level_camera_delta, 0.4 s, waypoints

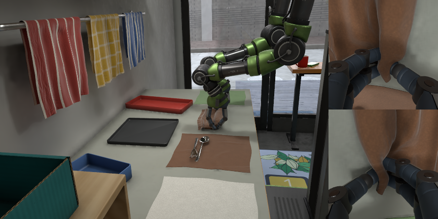R 254 495 1395, -7 100 2, -97 -7 23, 0, tips 0 -8 146, 12 6 147, -12 5 147. L 196 495 1164, -7 100 2, 97 7 -23, 0, tips 0 7 147, 12 -8 148, -12 -5 148. Base. Camera 515, -2 33 94, 100 6 0

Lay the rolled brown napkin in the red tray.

R500491501501500505501t500512495i500491496m500489495 L500492501501500505500t500487494i500510496m500512495 B500500500
